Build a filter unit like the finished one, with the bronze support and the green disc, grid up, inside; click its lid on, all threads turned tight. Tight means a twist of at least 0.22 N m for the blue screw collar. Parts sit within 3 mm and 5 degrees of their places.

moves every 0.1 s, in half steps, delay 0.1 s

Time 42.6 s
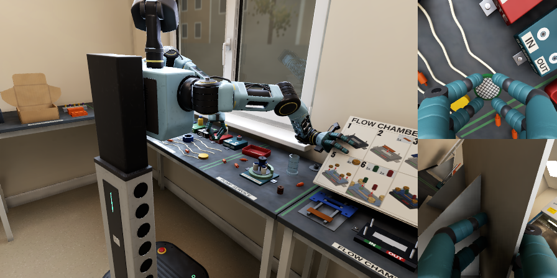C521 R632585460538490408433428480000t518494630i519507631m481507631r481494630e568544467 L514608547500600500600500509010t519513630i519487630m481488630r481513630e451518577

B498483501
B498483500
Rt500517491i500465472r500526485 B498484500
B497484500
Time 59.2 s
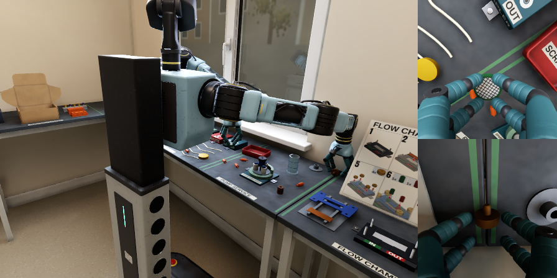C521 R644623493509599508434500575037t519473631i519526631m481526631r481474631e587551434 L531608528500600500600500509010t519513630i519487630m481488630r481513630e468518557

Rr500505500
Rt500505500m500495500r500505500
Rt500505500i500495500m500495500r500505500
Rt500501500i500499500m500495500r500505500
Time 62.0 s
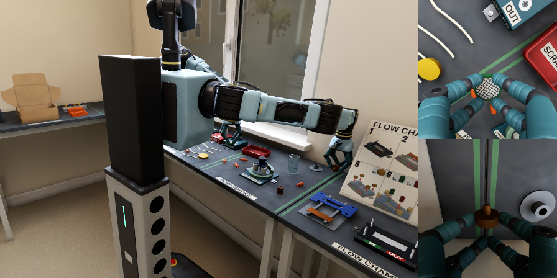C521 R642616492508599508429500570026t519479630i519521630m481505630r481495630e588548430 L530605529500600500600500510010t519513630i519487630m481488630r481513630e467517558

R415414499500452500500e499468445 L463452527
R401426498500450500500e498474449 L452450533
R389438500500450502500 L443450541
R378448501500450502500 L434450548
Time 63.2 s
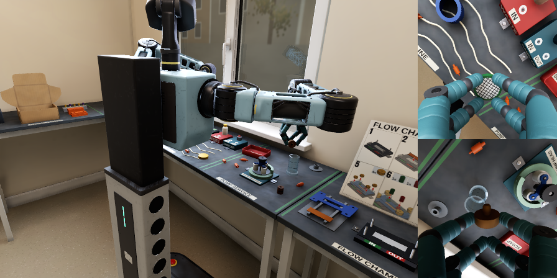C521 R586592494500599512400501494026t519479630i519521630m481505630r481495630e586540410 L500584551501600500600499509010t519513630i519487630m481488630r481513630e427510567

R384508502500450502500 L452492533
R394510501500450502500 L464496525
R409510500500452502500 L475498516
R425510498500454502500e506498527 L484498512
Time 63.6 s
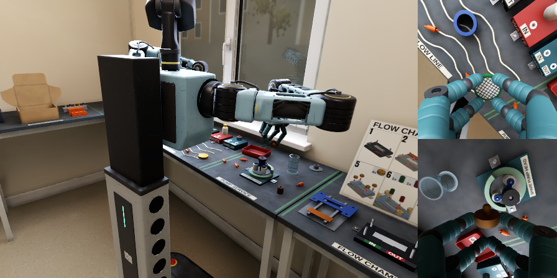C521 R566593494497599511406501466026t519479630i519521630m481505630r481495630e587541414 L491582558500600500600500509010t519513630i519487630m481488630r481513630e417513567

R452506496500468502500
R476502498500482502500
hold
L498500498
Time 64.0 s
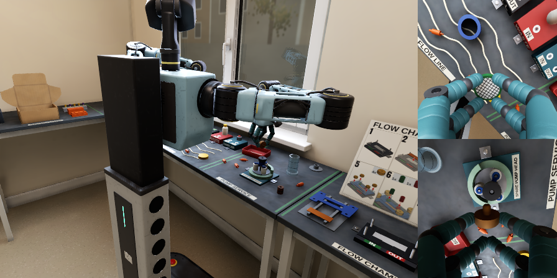C521 R557594494494599510415500447026t519479630i519521630m481505630r481495630e587541417 L490582559500600500600500509010t519513630i519487630m481488630r481513630e415513567

hold
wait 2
R498500498
R500502498 L498498498
hold
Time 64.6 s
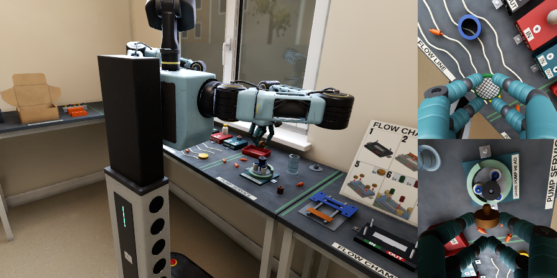C521 R557594494493599510416500446026t519479630i519521630m481505630r481495630e587541417 L489583559500600500600500509010t519513630i519487630m481488630r481513630e415513567

hold
hold
hold
B500503500
B501508500
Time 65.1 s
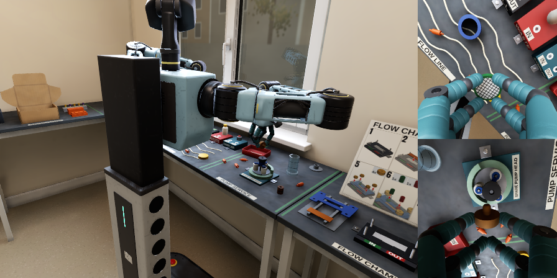C521 R557595494493599510416500446026t519479630i519521630m481505630r481495630e587541417 L489582559500600500600500509010t519513630i519487630m481488630r481513630e415513566

B503515500
L496500501 B504522501
R495498503 B504528501
B505533501
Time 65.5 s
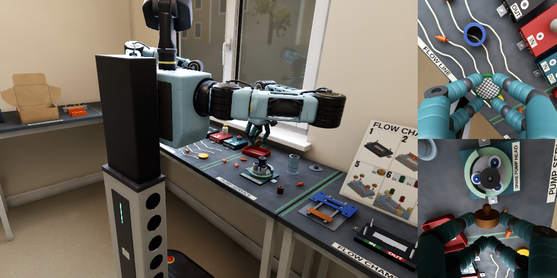C521 R552595500493599510416500446026t519479630i519521630m481505630r481495630e584541422 L485582564500600500600500510010t519513630i519487630m481488630r481513630e411513571

B506538501
B507544501
B507549501
B508553501
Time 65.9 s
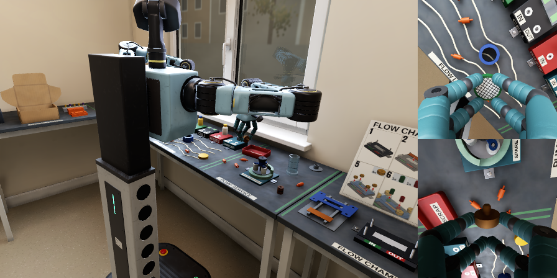C521 R541595513493599510416500446026t519479630i519521630m481505630r481495630e573541434 L473582578500600500600500510010t519513630i519487630m481488630r481513630e400513583

B509557501
B510561501
B510564501
B510566502
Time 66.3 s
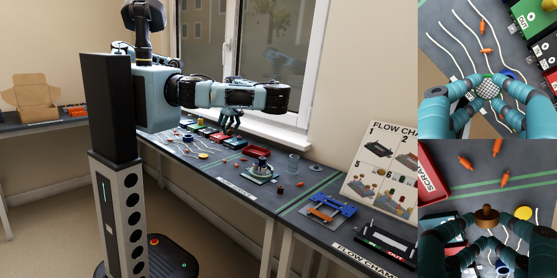C521 R524595533493599510416500446026t519479630i519521630m481505630r481495630e557541453 L456582597500600500599500510010t519513630i519487630m481488630r481513630e383513602

B510568502
B511570501
B511571501
B511572502
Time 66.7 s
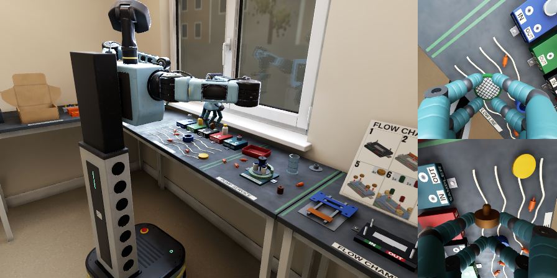C521 R503594556493599510416500445026t519479630i519521630m481505630r481495630e537541476 L435582620500600500599500511010t519513630i519487630m481488630r481513630e363513624

B511572502
B511571501
B511570501
B510568502
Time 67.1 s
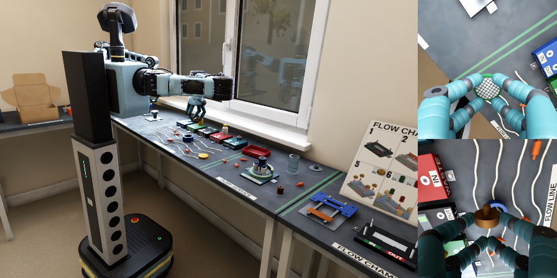C521 R482594580493599510416500445026t519479630i519521630m481505630r481495630e517541500 L414582644500600500599500511010t519513630i519487630m481488630r481513630e342513647

B510566502
B510563501
B509560501
L500500498 B508557501
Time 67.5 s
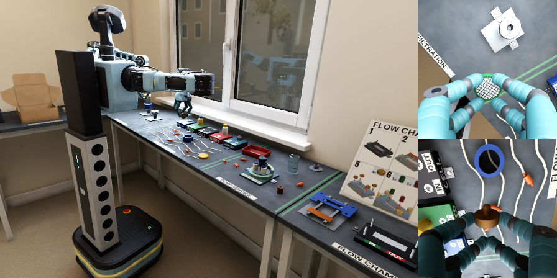C521 R463594602493599510417500445026t519479630i519521630m481505630r481495630e497541522 L394582665500600500599500512010t519513630i519487630m481488630r481513630e322513669

B508553501
B508548501
B507542501
B506537501
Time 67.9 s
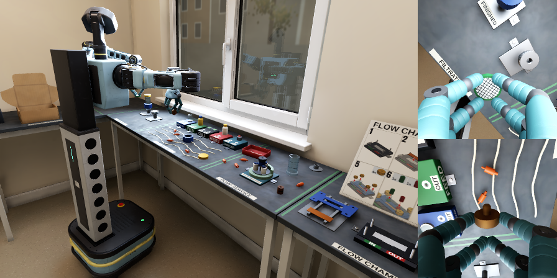C521 R448594619493599510417500444026t519479630i519521630m481505630r481495630e482541540 L379583682500600500599500512010t519513630i519487630m481488630r481513630e306513686

B505532501
B504526501
B503520500
B502514500
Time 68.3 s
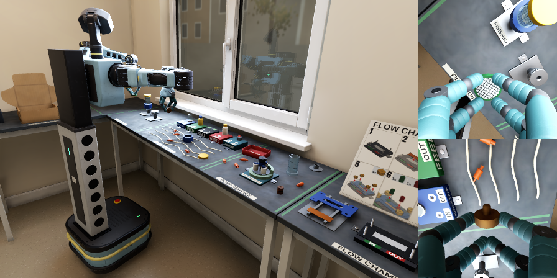C521 R439594629493599510417500444026t519479630i519521630m481505630r481495630e472541551 L370583692500600500599500512010t519513630i519487630m481488630r481513630e296513696

B501508500
hold
hold
hold
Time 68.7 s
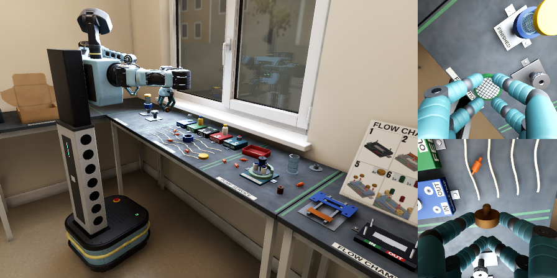C521 R437594631493599510417500444026t519479630i519521630m481505630r481495630e469541554 L368582694500600500599500512010t519513630i519487630m481488630r481513630e293513699

hold
hold
R491512507513500508500
R486528512526502516500
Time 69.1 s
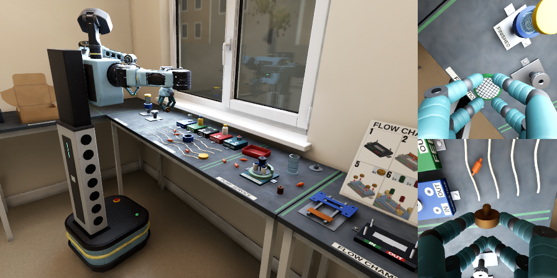C521 R437595631493599510417500444026t519479630i519521630m481505630r481495630e470541554 L368582694500600500599500512010t519513630i519487630m481488630r481513630e293513699

R479548517535502522500
R474560522539502524500
R472570524539502524500
R472572526540502527500
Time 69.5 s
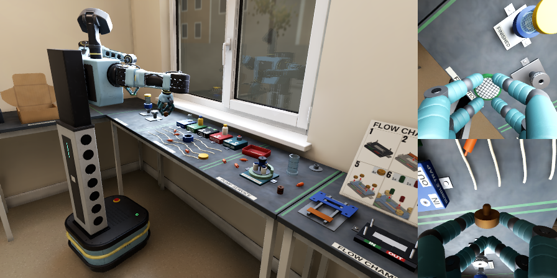C521 R433603635481594529417500445026t519479630i519521630m481505630r481495630e468544547 L368582693500600500599500512010t519513630i519487630m481488630r481513630e293513699

R474568522540502527500
R479560517540502527500
R484550510541502525500
R491542505539502522500
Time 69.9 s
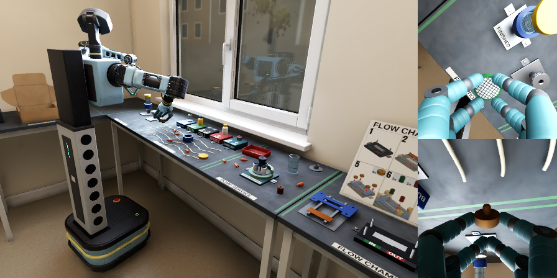C521 R429614639468581549416499446026t519479630i519521630m481505630r481495630e466549542 L368582694500600500599500512010t519513630i519487630m481488630r481513630e293513699

R498534502528502517500
R500526500
R500516500
R498510500t500509498i500486496m500487494r500513494
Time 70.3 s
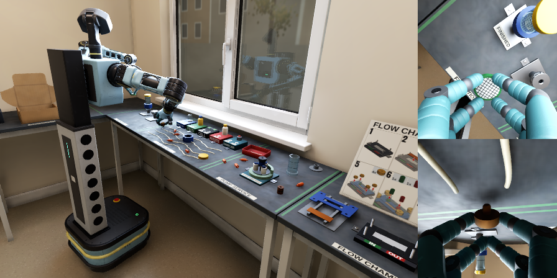C521 R428619640461570560416500446026t519479630i519521630m481505630r481495630e464551538 L368582694500600500599500512010t519513630i519487630m481488630r481513630e293513699

R498506498t500503499i500495499m500496498r500504498
R498502498t500499500i500501500m500501500r500499500
Rt500497500i500503500m500503500r500497500
Rt500495500i500505500m500505500r500495500
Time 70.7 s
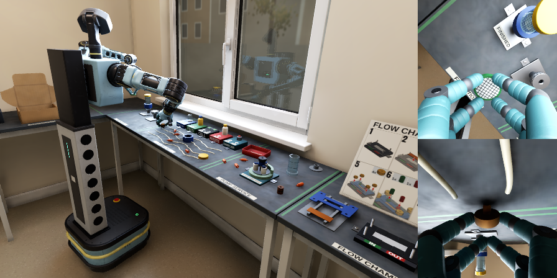C521 R428620640461570560416500446029t519477630i519522631m481507631r481493630e464551538 L368582694500600500599500512010t519513630i519487630m481488630r481513630e293513699

Rt500487500i500512500m500521500r500479500
Rt500491500i500509500m500521500r500479500
Rt500497500i500503500m500517500r500483500
Rt500503501
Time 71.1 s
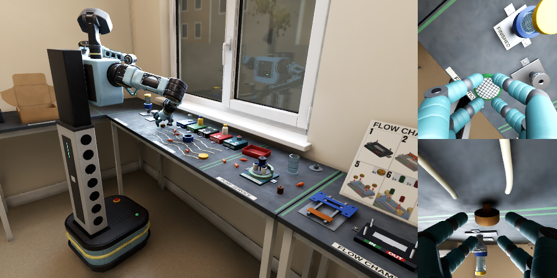C521 R428620640461570560416500446048t519467630i519532631m481524631r481476631e464551538 L368582694500600500599500512010t519513630i519487630m481488630r481513630e293513699

hold
R498498498
R501490494496500497500
R504480490493500495500
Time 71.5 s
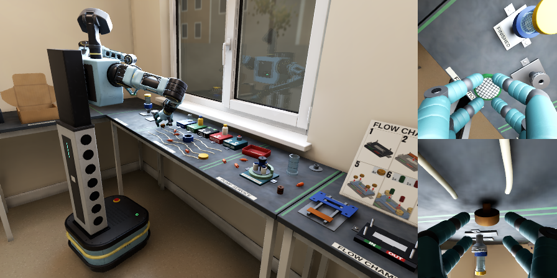C521 R428620640461570560416500446044t519470631i519530631m481529631r481471631e464551538 L368582694500600500599500512010t519513630i519487630m481488630r481513630e293513699

R504472490482500487500
R501468494471500481500
R500468498463500476500
R500470500461500476500
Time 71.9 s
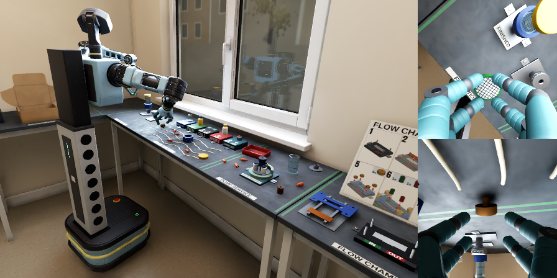C521 R429616638467579551416500446044t519470631i519530631m481530631r481471631e465549538 L368582693500600500599500512010t519513630i519487630m481488630r481513630e293513699

R500472500462500474500e521490570
R498476500462500474500e522488576
R498480500462500474500e519490584
R498484502461500476500
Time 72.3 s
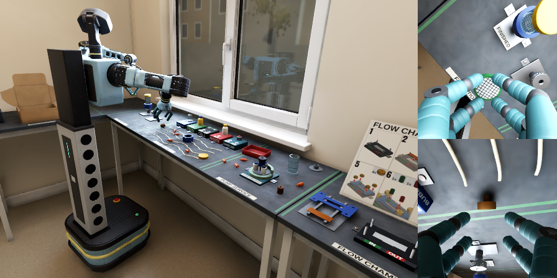C521 R429612638479592532416500446043t519470631i519530631m481530631r481471631e468548548 L368583694500600500599500512010t519513630i519487630m481488630r481513630e293513699

R498488502463500476500
R498490502465500476500
R498492502467500479500
R496494501471500481500
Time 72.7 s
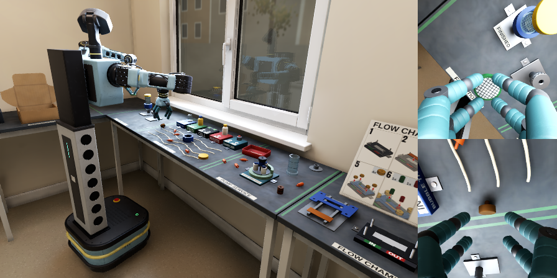C521 R430610638493599512416500446043t519470631i519530631m481530631r481471631e470547563 L368582694500600500599500512010t519513630i519487630m481488630r481513630e293513699

R496496501480500487500
R498498500489500492500
hold
hold
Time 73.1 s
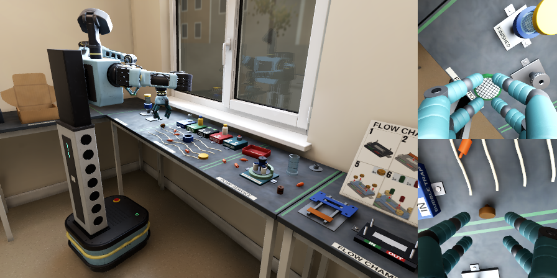C521 R429610638500600500416500446043t519470631i519530631m481530631r481471631e469547573 L368583694500600500599500512010t519513630i519487630m481488630r481513630e293513699

hold
hold
R498504500487500492500
R496506501474498484500
R493510505458498473500
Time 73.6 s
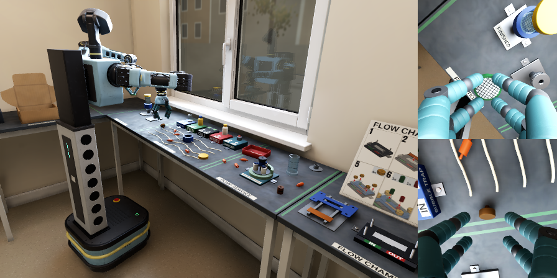C521 R430610638501600499416500446043t519470631i519530631m481530631r481471631e469547574 L368582694500600500599500512010t519513630i519487630m481488630r481513630e293513699

R493512507449498465500
R491518507440498460500e438484644
R491522507438498458500e422470646
R493524507442498460500e411462636
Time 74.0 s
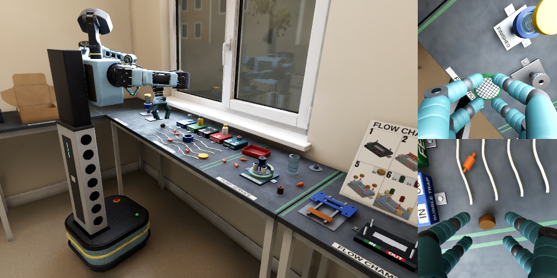C521 R429612638518594471416499446043t519470631i519530631m481530631r481471631e463546593 L368582694500600500599500512010t519513630i519487630m481488630r481513630e293513699

R495526505451498466500e411476611
R503526496466498474500e434484572
R508524487480498485500e461494538
R513524482491498492500
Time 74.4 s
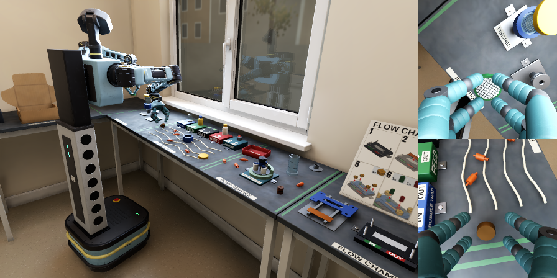C521 R429616639536575445417499445043t519470631i519530631m481530631r481471631e449542613 L368582694500600500599500512010t519513630i519487630m481488630r481513630e293513699

R511520482t500501499i500499500m500499500
R508514485t500505499i500494499m500494499r500506499
R506510491t500505500i500496500m500496500r500504500
Rt500504500i500496500m500496500r500504500
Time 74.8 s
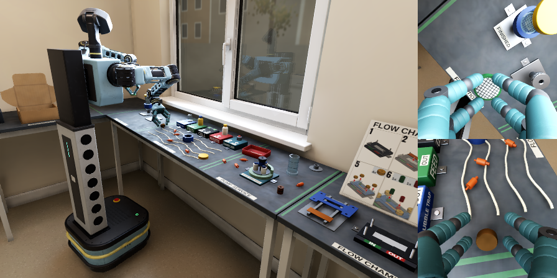C521 R431620636539571442417500444041t519472631i519529631m481528631r481471631e448542615 L368582694500600500599500512010t519513630i519487630m481488630r481513630e293513699

R501502496t500504501i500496501m500496501r500503501
Rt500505500i500496500r500504500
Rt500505500i500496500m500496500r500504500
Rt500505500i500495500m500495500r500505500
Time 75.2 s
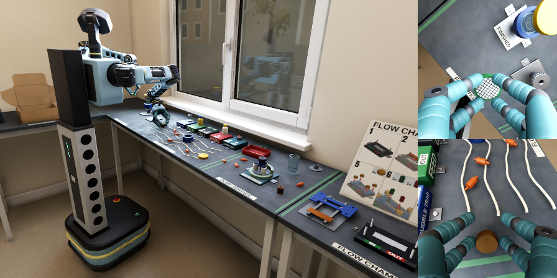C521 R431621636539571442417500444030t519478631i519524631m481523631r481476631e448542614 L368583694500600500599500512010t519513630i519487630m481488630r481513630e293513699

Rt500505500i500495500m500499500r500499500
Rt500505500i500495500r500499500
Rt500505500i500495500
Rt500505500i500495500
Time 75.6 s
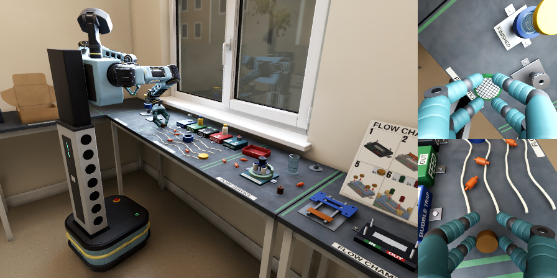C521 R431621636539571442417500444019t519484631i519519631m481522631r481476631e448542614 L368582694500600500599500512010t519513630i519487630m481488630r481513630e293513699

Rt500505500i500495500
Rt500505500i500495500
Rt500505500i500495500
Rt500505500i500495500
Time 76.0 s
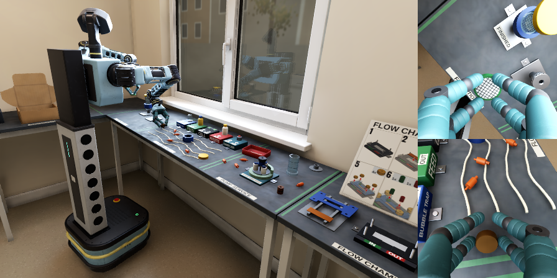C521 R431621636539571442417500444007t519490631i519513631m481522631r481476631e448542614 L368582694500600500599500512010t519513630i519487630m481488630r481513630e293513699

Rt500505500i500495500
Ri500495500
Ri500495500
Rt500503498i500496498m500494498r500505499
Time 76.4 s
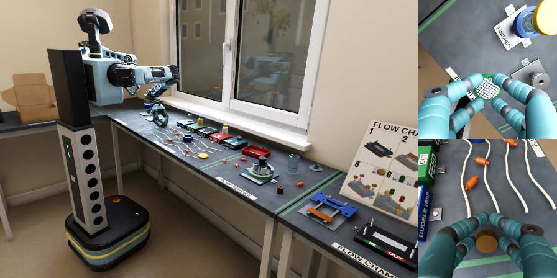C521 R431621636539571442417500444000t519495632i519508632m481522631r481476631e448542614 L368582694500600500599500512010t519513630i519487630m481488630r481513630e293513699

Ri500496497r500506499
Rt500505498i500495497m500493498r500507499
Rm500494499r500506499
Rt500504499
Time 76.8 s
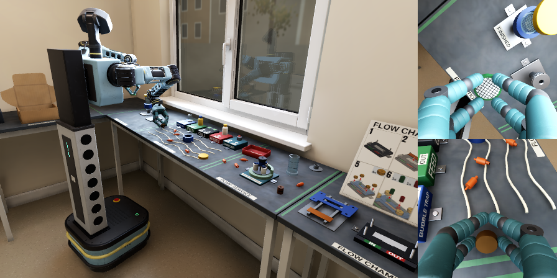C521 R431621636539571442417500444000t519495631i519508631m481521631r481477631e448542614 L368582694500600500599500512010t519513630i519487630m481488630r481513630e293513699

hold
hold
hold
Rt500503498i500495498
hold
hold
Ri500496498
hold
Rt500502499
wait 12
Rt500502499
Ri500497499
hold
hold
Ri500497498
hold
hold
R500498498
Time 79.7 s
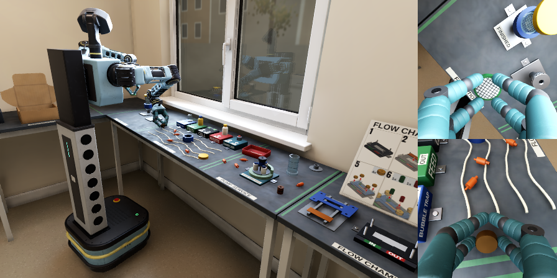C521 R431621636539571442417500444000t519495631i519508630m481521631r481477631e448542614 L368582694500600500599500512010t519513630i519487630m481488630r481513630e293513699

R500490498
R500478498
R496460501501492504500
R491446507502480512500
R480436521505462521500e498440498
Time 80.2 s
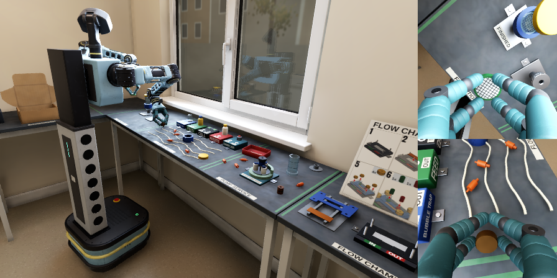C521 R431618636539572443418500443000t519495631i519508630m481521631r481477631e449540614 L368583694500600500599500512010t519513630i519487630m481488630r481513630e293513699

R470432538505448529500e492434501
R456438558508434538500e485442506
R446446572508426542500
R440458584509422544500
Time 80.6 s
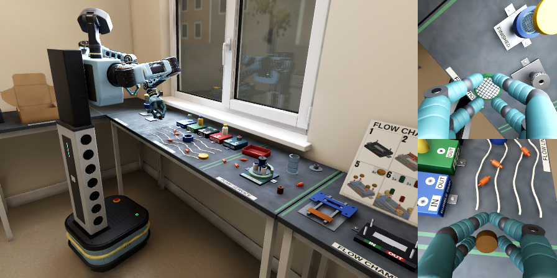C521 R426607642541580456437490423000t519495631i519508630m481521631r481477631e448531613 L368583694500600500599500512010t519513630i519487630m481488630r481513630e293513699

R437468589511422544500
R437480593511420546500
R437488593511420546500
R439494591511422546500
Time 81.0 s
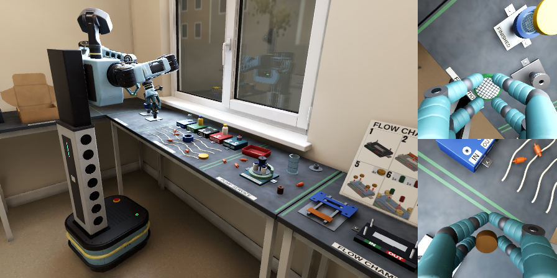C521 R416602658534591478481484403000t519495631i519508630m481521631r481477631e446528615 L368582694500600500599500512010t519513630i519487630m481488630r481513630e293513699

R443498588511424544500
R451502581511428542500
R458506572510434538500
R467508557509446532500
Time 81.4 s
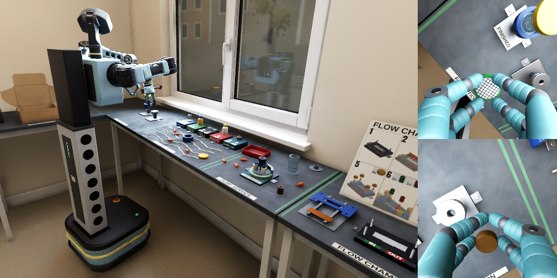C521 R406601673515599494528489405000t519495631i519508630m481521631r481477631e444532618 L368582694500600500599500512010t519513630i519487630m481488630r481513630e293513699

R475506543506462523500
R486504524506478515500
hold
hold
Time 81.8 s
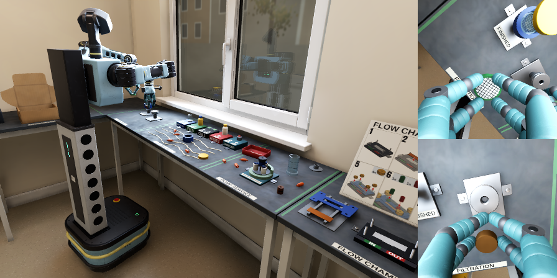C521 R400602682501600499553499415000t519495631i519508630m481521631r481477631e442536619 L368583694500600500599500512010t519513630i519487630m481488630r481513630e293513699

Ri500496499
hold
R500500498
hold
R502500498
R515500505
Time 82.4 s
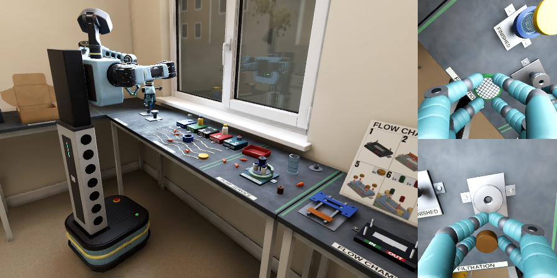C521 R400602683500600500554500416000t519495631i519508630m481521631r481477631e442537619 L368583694500600500599500512010t519513630i519487630m481488630r481513630e293513699

R530500515
R545502523
R552504529
R547508524
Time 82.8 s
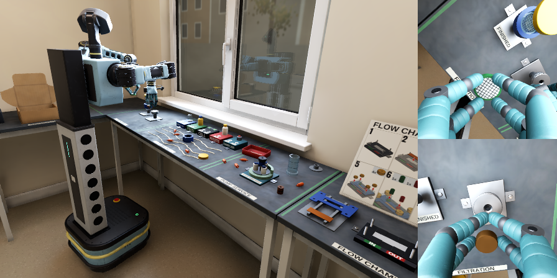C521 R404603685499600500554500416000t519495631i519508630m481521631r481477631e442537619 L368582694500600500599500512010t519513630i519487630m481488630r481513630e293513699

R534510518
R519514509
R508516503
R502518498
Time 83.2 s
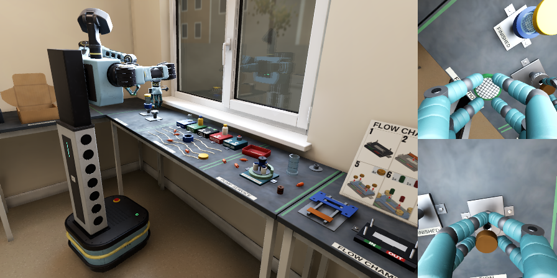C521 R411605689499600500554500416000t519495631i519508630m481521631r481477631e442539619 L368583694500600500599500512010t519513630i519487630m481488630r481513630e293513699

R501520496
R501518496
R500516498
R500514498
